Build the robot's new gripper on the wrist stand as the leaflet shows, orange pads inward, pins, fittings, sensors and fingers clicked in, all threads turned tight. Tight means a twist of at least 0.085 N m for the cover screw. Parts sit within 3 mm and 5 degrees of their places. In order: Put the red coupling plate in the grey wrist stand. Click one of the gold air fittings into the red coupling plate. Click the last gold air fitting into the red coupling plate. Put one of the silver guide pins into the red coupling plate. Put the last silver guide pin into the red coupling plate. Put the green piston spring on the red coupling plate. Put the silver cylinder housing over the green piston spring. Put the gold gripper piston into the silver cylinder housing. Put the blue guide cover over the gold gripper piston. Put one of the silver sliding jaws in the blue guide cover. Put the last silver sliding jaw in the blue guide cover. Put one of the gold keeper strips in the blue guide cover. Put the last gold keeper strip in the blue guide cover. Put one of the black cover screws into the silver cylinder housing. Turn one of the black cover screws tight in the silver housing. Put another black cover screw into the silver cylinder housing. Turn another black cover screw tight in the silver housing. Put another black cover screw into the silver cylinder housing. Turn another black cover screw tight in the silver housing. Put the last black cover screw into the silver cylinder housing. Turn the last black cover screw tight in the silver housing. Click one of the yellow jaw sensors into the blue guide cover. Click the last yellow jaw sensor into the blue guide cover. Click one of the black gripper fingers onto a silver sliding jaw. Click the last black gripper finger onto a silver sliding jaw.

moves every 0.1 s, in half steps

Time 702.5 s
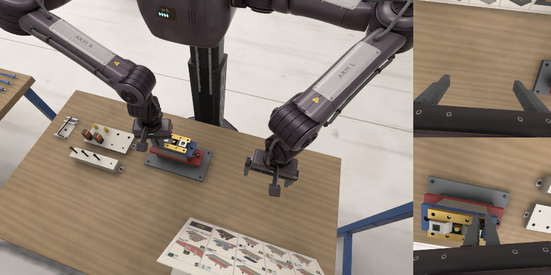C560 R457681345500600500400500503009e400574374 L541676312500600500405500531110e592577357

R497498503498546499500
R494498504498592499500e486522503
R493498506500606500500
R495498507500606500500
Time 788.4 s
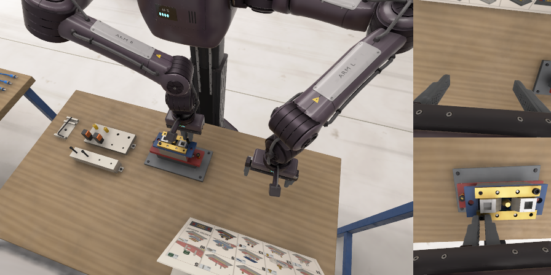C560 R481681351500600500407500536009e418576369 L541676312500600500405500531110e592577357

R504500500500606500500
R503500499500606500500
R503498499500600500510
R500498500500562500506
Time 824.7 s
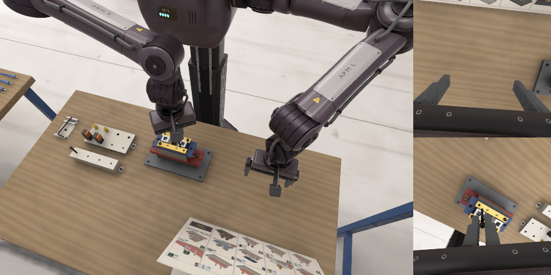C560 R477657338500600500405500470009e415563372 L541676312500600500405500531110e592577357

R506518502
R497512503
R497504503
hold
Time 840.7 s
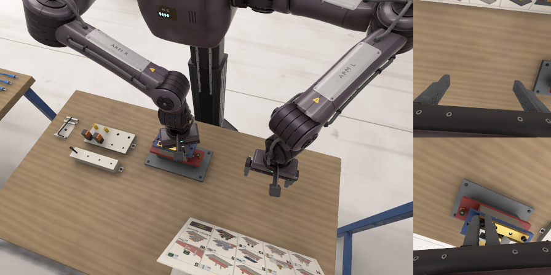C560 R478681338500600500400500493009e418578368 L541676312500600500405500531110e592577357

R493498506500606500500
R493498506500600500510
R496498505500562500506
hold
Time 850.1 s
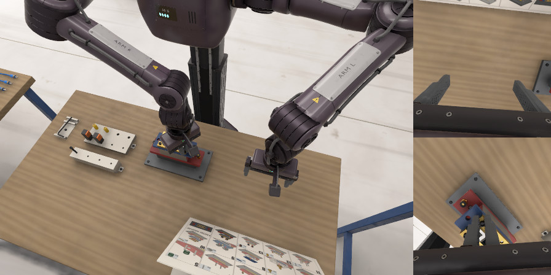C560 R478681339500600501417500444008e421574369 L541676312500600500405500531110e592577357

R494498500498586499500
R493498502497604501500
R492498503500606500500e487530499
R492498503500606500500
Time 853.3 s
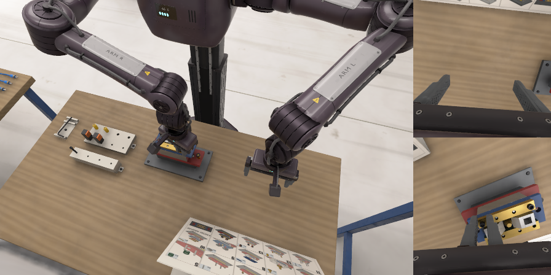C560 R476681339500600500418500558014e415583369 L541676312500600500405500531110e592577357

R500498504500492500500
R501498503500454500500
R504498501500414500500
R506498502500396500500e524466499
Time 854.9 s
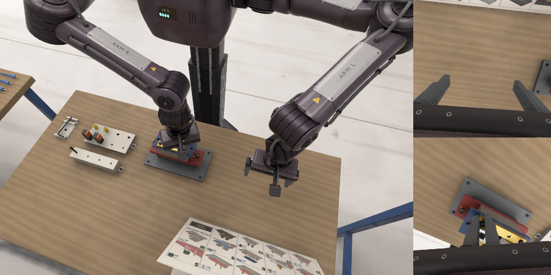C560 R478681338500600500402500483009e419576369 L541676312500600500405500531110e592577357

R492498503500606500500
R492498503500606500500
R493498506499600502510
R496498505499562502506
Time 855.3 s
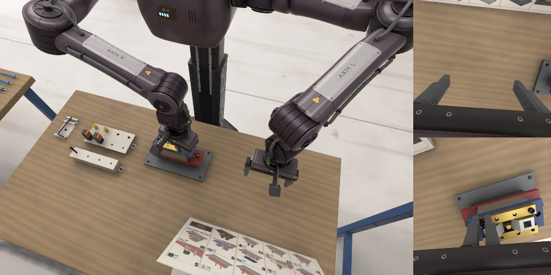C560 R477681339500600500416500555009e415582369 L541676312500600500405500531110e592577357

R497498503500520500500
hold
hold
hold
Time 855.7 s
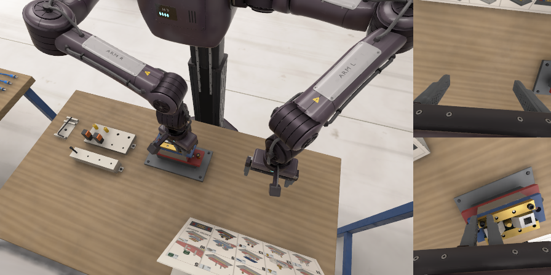C560 R476681339500600500418500558015e415583369 L541676312500600500405500531110e592577357

R499498504500492500500
R501498503500454500500
R506498502500414500500e520474497
R506498502500396500500
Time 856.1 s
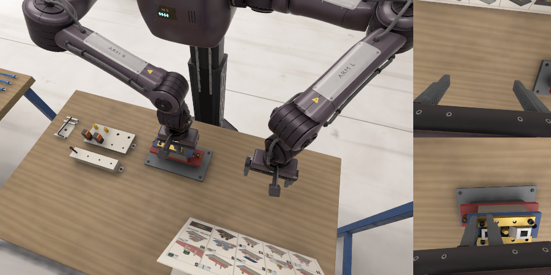C560 R477681338500600500401500517015e417580368 L541676312500600500405500531110e592577357

R506498502500394500500
R505498504500394500500e523468501
R502498505501400498485
R500498504501438498500
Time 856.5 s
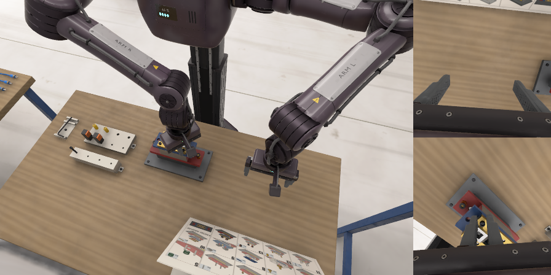C560 R478681339500600500417500444015e421573369 L541676312500600500405500531110e592577357

R499498504500480500500
hold
hold
hold
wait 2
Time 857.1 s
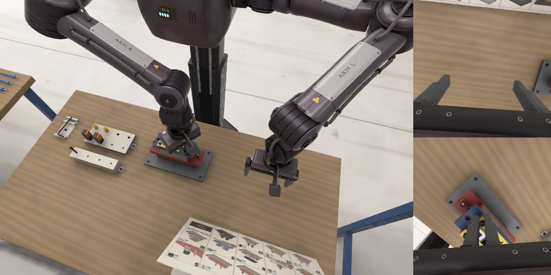C560 R478681339500600500419500442009e422572369 L541676312500600500405500531110e592577357

R497500501500546500500
R494500500498592499500e488526497
R493500502498606499500
R492500503500606500500
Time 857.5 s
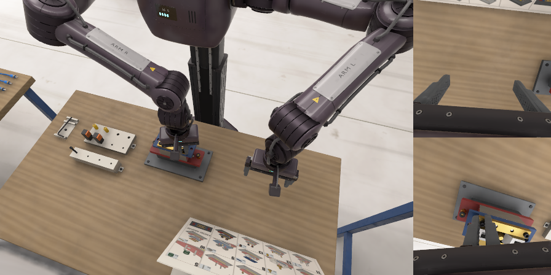C560 R477681338500600500400500503009e419577369 L541676312500600500405500531110e592577357

R492500503500606500500
R494500504500600500510
R496500505500562500506
R497500503500520500500
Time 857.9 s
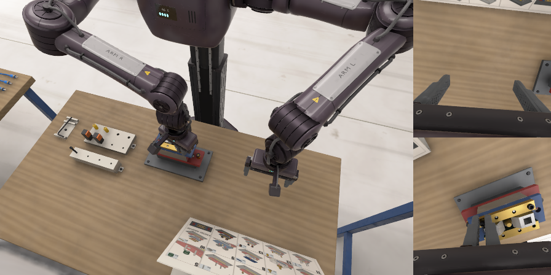C560 R476681339500600500418500558009e415583369 L541676312500600500405500531110e592577357

hold
hold
hold
R500498504498492499500
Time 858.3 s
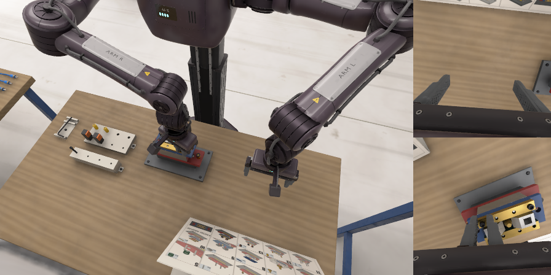C560 R476681339500600500418500558015e415583369 L541676312500600500405500531110e592577357

R501498503498454499500
R504498501500414500500e520472497
R506498502500396500500
R506498502500394500500
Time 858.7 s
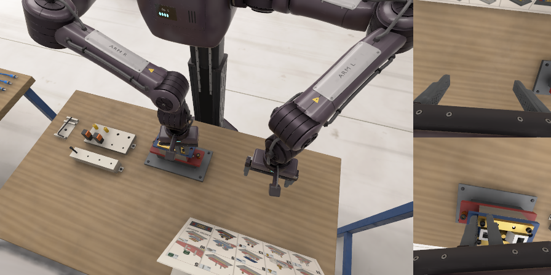C560 R477681338500600500400500496015e418578368 L541676312500600500405500531110e592577357

R503498503500394500500
R502498505500400500485
R500498504500438500500
hold
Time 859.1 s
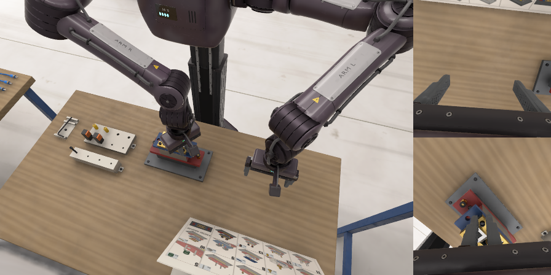C560 R478681339500600500419500441009e421573369 L541676312500600500405500531110e592577357

hold
R497498503500508500500
R496498500500546500500e496512499
R493498502500588500500
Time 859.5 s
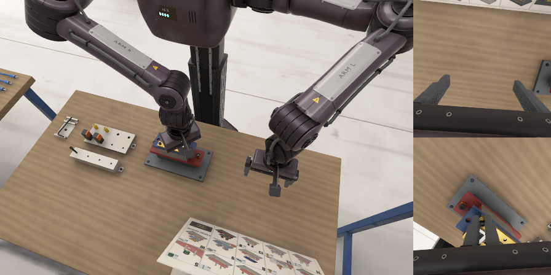C560 R478681338500600500407500463009e421574369 L541676312500600500405500531110e592577357

R493498502498604499500
R492498503498606499500
R492498503500608500500
R493498506500600500510e489526500
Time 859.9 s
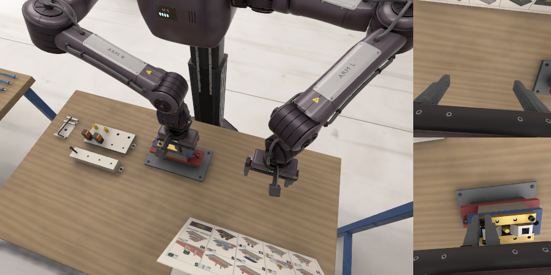C560 R477681339500600500410500543009e416582369 L541676312500600500405500531110e592577357

R496498505500560500506
R497498503500520500500
hold
hold
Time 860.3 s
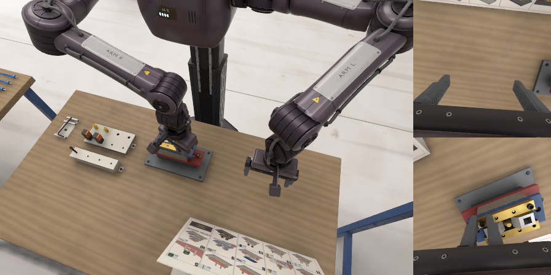C560 R476681339500600500419500558015e415583369 L541676312500600500405500531110e592577357

hold
R500498504500492500500
R503498503500454500500
R504500501500412500500
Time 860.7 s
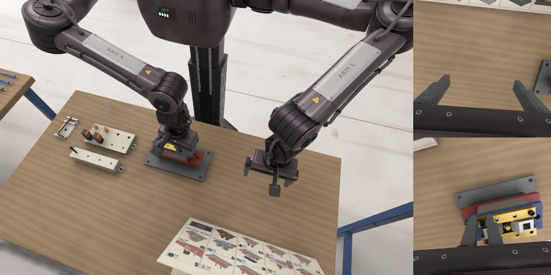C560 R477681339500600500407500536015e416582369 L541676312500600500405500531110e592577357

R504500501500396500500
R504498501500394500500
R505498504500392500500e528464500
R504498506500400500485
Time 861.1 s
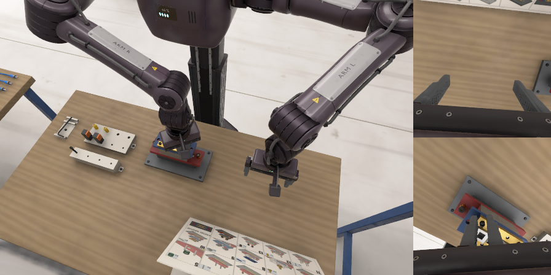C560 R478681339500600500410500457015e420575369 L541676312500600500405500531110e592577357

R502498505500440500500
R499498504500480500500
hold
hold
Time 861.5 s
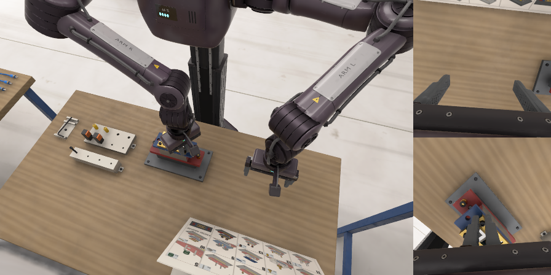C560 R478681339500600500419500441009e422572369 L541676312500600500405500531110e592577357

hold
R499498502500508500500
R497498501500546500500
R494498500498588499500
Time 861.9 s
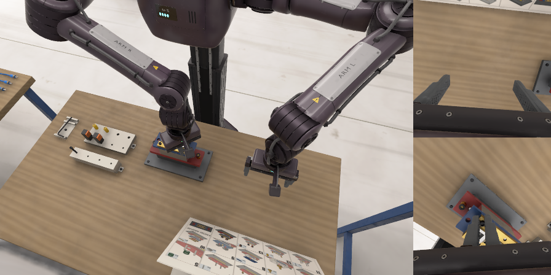C560 R478681339499600500407500463008e421574369 L541676312500600500405500531110e592577357

R493498502498604499500
R493498502498606499500
R492498503500606500500e487528499
R494498504500600500510
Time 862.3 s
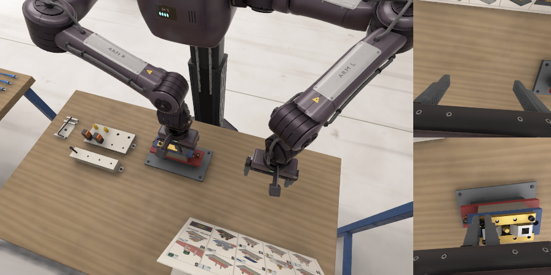C560 R477681339500600500409500542008e416581368 L541675312500600500405500531110e592577357

R496498505500562500506
R497498503
R499498504500502500500
R500500504500492500500
